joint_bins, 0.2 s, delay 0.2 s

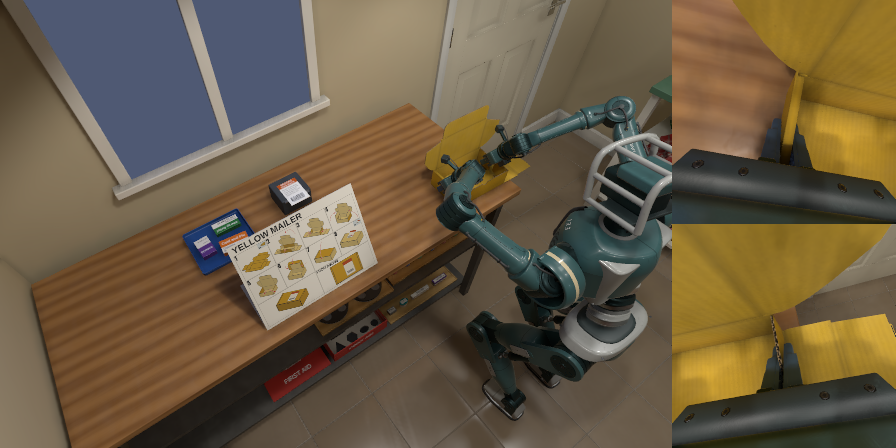R joints 122 26 -126 102 -102 55 82, 562 -117 890, 56 -1 -83, -2 -100 0, 2. L joints 121 26 -124 102 -98 56 77, 554 109 890, 53 -1 -85, -4 -100 -1, 10. Torso joints 260. Base. Camera -163 1001 2095, 53 -31 -79, -56 -83 -5

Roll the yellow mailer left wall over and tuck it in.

128 128 128 127 130 129 127 0 130 130 131 126 139 130 117 20 128 128 128 128
